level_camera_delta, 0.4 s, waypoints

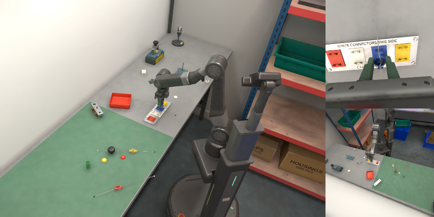R 84 1180 1394, 0 100 0, 46 0 89, 26. Base. Camera 1228, 5 66 75, 100 -8 0

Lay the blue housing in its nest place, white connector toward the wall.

R500504500500500500474 B500500500
